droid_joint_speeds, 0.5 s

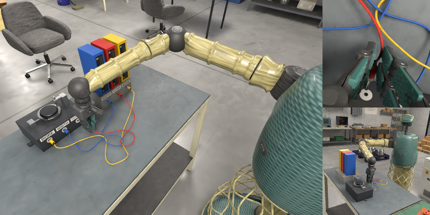R joints 97 31 74 78 95 79 -102, 903 -159 57, 5 -3 -100, 53 85 0, 13. Torso joints 623. Camera 551 472 804, 3 -73 -68, -100 -7 4

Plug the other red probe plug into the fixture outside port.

[0.00, -0.03, 0.00, -0.08, 0.00, 0.01, -0.03, 1.00, 0.000]
